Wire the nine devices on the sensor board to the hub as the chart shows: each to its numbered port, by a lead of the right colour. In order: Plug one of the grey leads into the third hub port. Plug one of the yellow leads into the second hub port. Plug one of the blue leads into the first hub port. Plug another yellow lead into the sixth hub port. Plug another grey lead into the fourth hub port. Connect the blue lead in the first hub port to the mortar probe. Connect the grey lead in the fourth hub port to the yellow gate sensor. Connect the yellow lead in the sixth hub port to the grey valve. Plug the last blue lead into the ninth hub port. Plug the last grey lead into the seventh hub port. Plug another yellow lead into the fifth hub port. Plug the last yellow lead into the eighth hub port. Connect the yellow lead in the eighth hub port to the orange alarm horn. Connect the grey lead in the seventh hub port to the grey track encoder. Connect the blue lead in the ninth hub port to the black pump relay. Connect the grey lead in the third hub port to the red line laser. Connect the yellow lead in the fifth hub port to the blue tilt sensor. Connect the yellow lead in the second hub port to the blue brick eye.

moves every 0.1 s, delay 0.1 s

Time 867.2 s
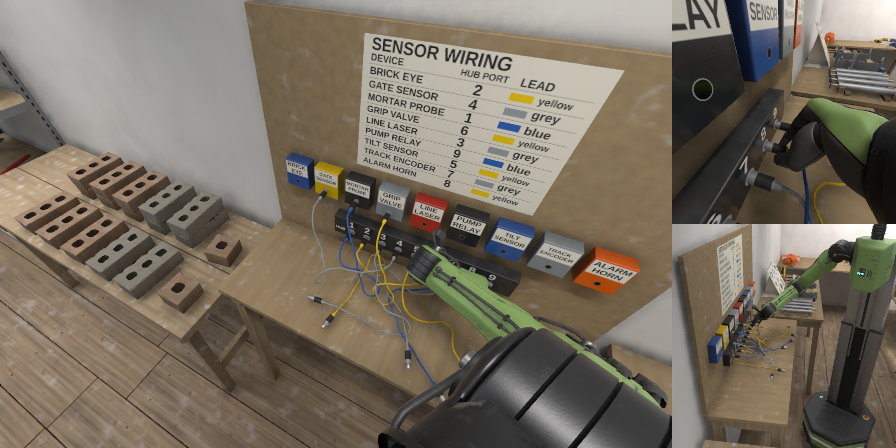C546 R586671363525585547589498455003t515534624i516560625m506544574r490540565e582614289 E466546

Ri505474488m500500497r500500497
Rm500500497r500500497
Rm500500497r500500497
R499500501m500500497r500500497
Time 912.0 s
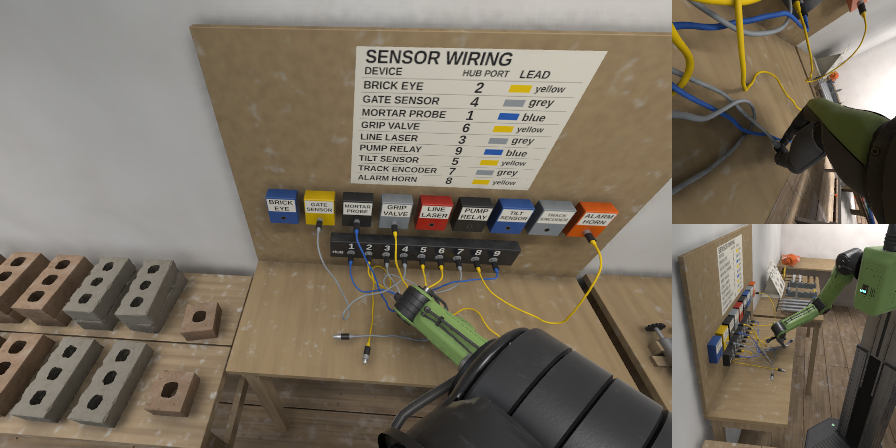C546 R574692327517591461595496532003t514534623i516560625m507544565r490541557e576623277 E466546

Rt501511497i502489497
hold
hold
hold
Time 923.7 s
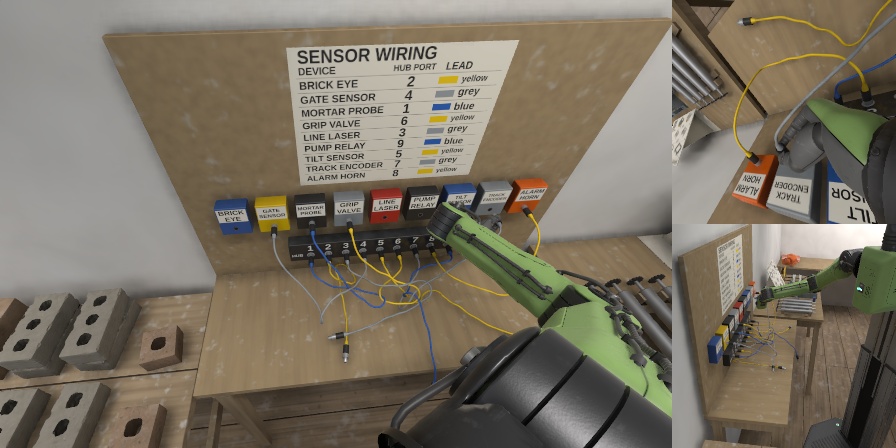C546 R602639388584496554503600502001t508537622i516559625m507545562r490543555e588601301 E466546

hold
Rt512531485
hold
Rt513531485
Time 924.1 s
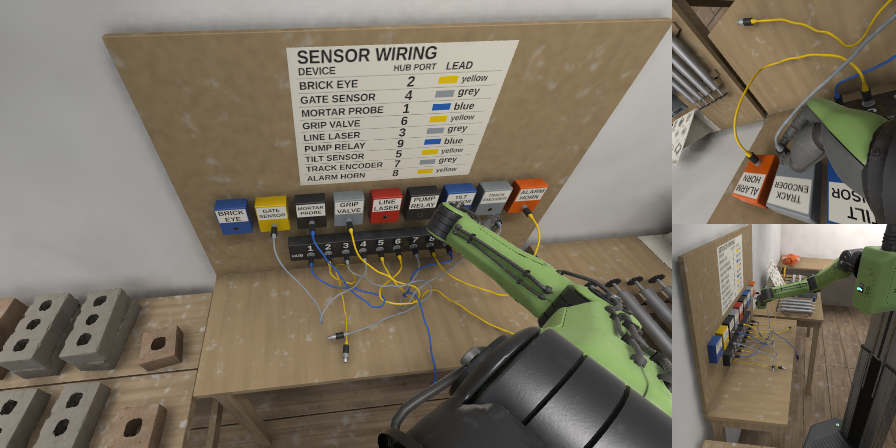C546 R602639388584496554503600502000t508537622i516559625m507545562r490543555e588601301 E466546

R500500501498499499500
R500500502495496497500
R500501503492493495500
R500501503490492494500t512532485i506468483
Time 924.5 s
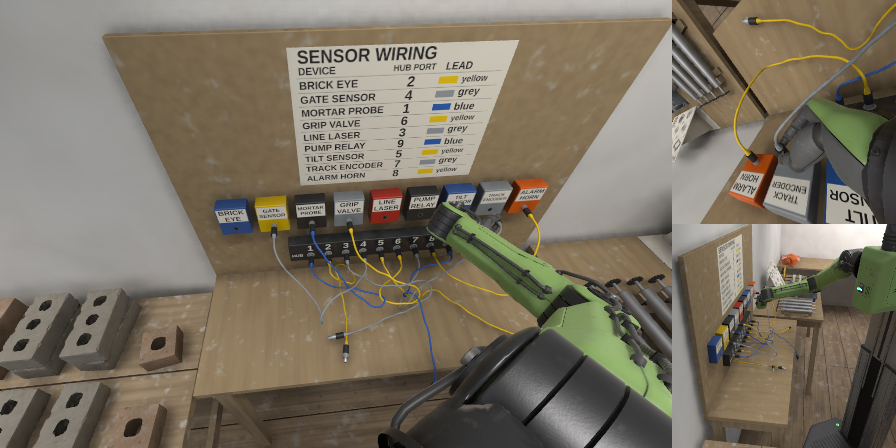C546 R602639389580497559507600496001t509536623i516559625m507545562r490543555e588601301 E466546

R500501503490493494500
R500501503492493495500
R500501503494495497500
R500500503
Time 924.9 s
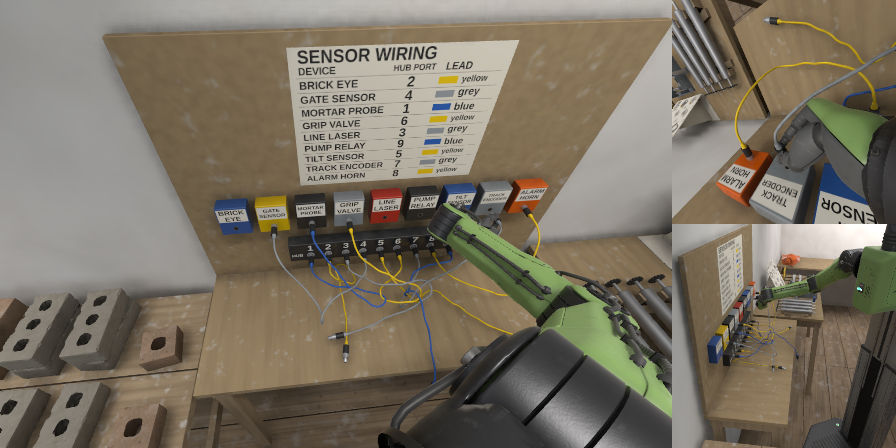C546 R602640390575498567515598486001t512536623i516559625m507545562r490543555e588602301 E466546

R499500503
hold
R500500500
hold
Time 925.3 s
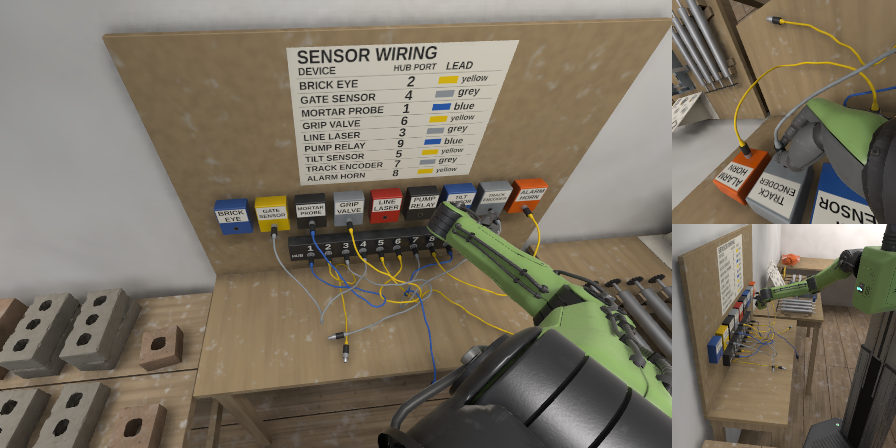C546 R602640391574499567515598484002t515535624i516559625m507545562r490543555e587602301 E466546

hold
hold
Rt503534483i507466482
hold
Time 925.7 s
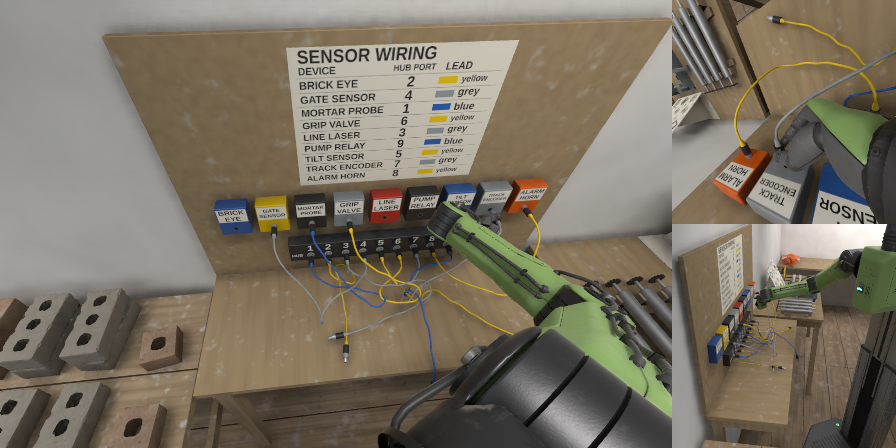C546 R602640391574499567515598484002t518536624i516559625m507545562r490543555e587602301 E466546

hold
hold
hold
hold
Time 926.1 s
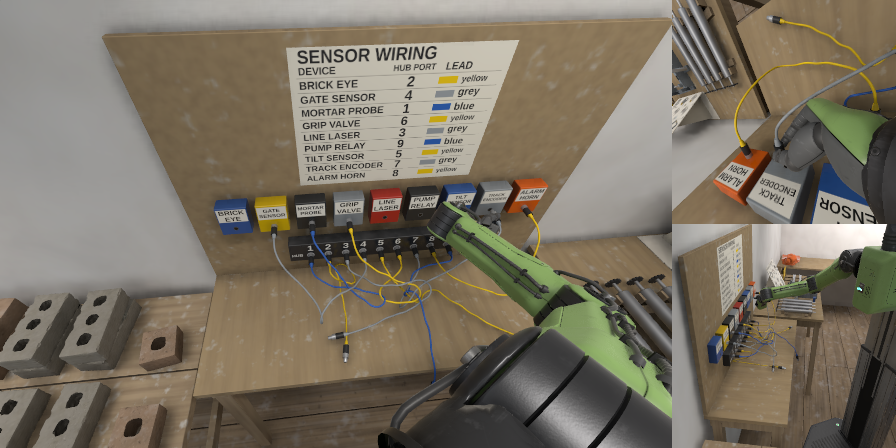C546 R602640391574499567515598484002t518536624i516559625m507545562r490543555e587602301 E466546

hold
hold
hold
hold
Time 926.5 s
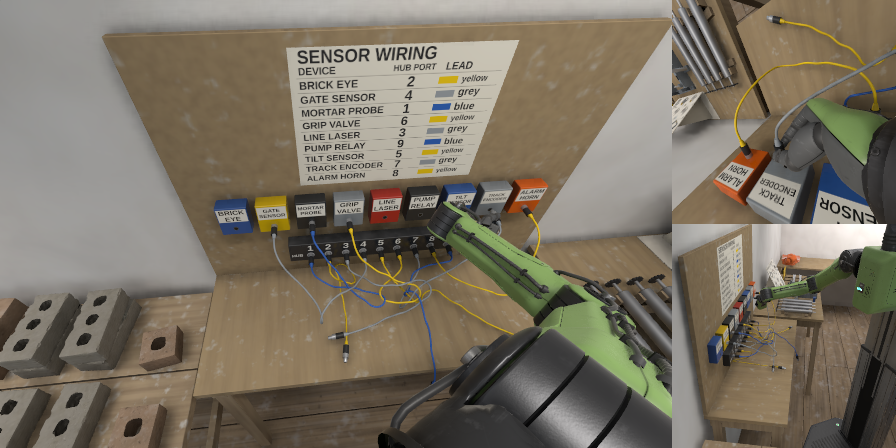C546 R602640391574499567515598484002t518536624i516559625m507545562r490543555e587602301 E466546

hold
hold
hold
hold
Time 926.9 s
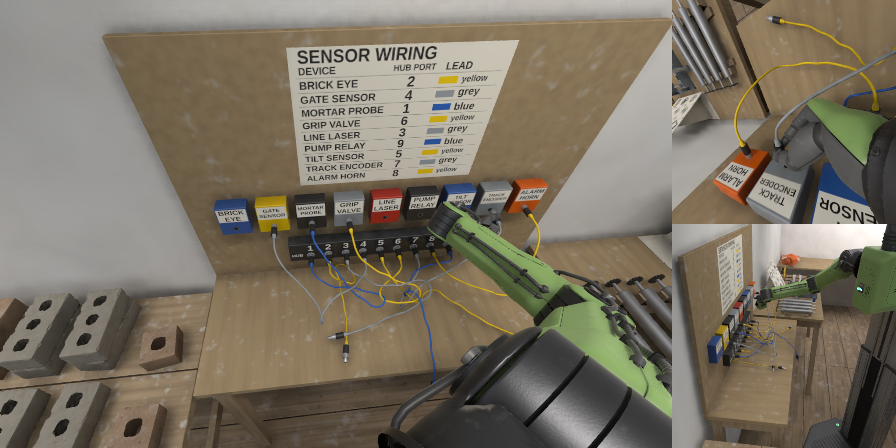C546 R602640391574499567515598484002t518536624i516559625m507545562r490543555e587602301 E466546

hold
hold
hold
hold
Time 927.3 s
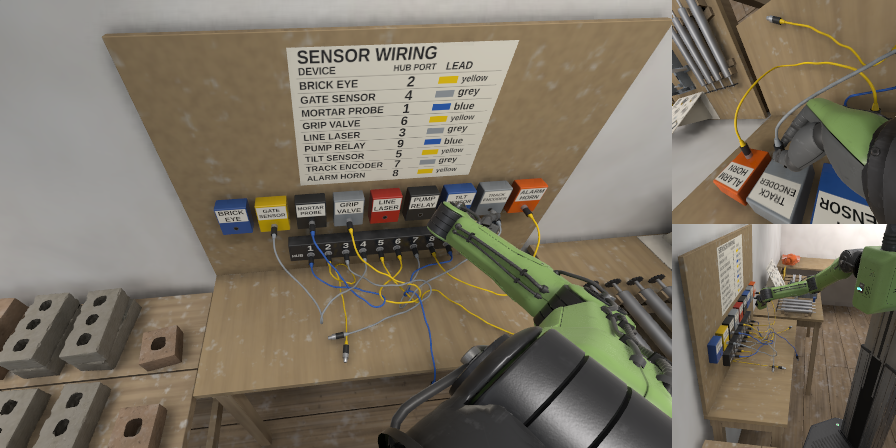C546 R602640391574499567515598484002t518536624i516559625m507545562r490543555e587602301 E466546

hold
hold
hold
hold
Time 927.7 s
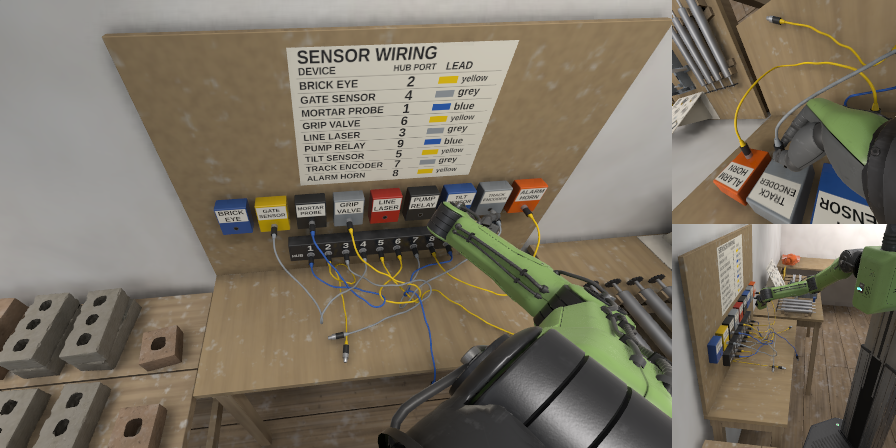C546 R602640391574499567515598484002t518536624i516559625m507545562r490543555e587602301 E466546

hold
hold
hold
hold
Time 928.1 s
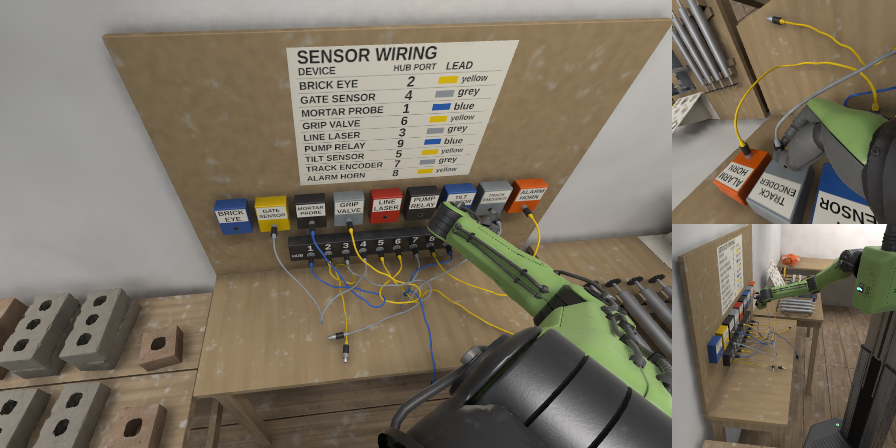C546 R602640391574499567515598484002t518536624i516559625m507545562r490543555e587602301 E466546

R500500500499496498500
R500500501498493497500
R500500503499494498500
R499500505500498500500
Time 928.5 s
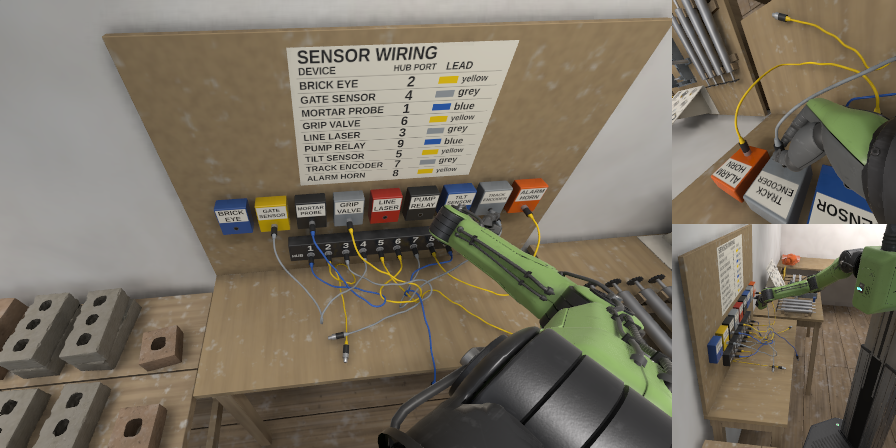C546 R602640392570498572519597484002t518536624i516559625m507545562r490543555e589601300 E466546

R499499506
R498499506
R499499504500499500500
hold
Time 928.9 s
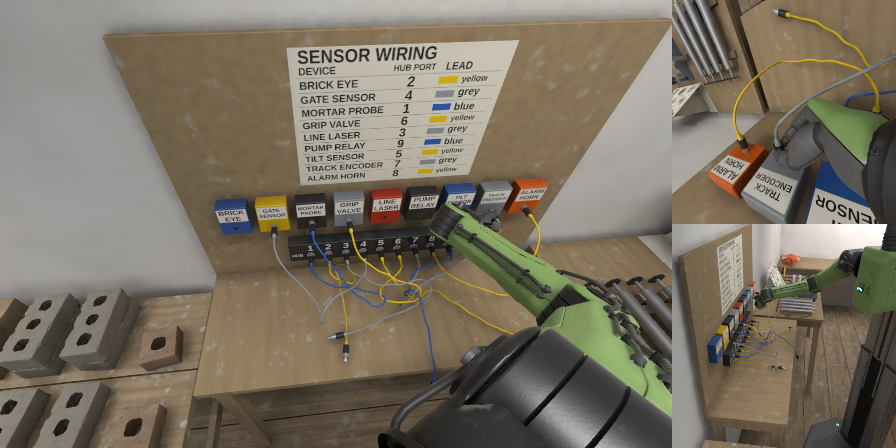C546 R602640394569499572518597484001t518536624i516560625m507545562r490543555e588601301 E466546

R500499503500500500500
hold
hold
hold
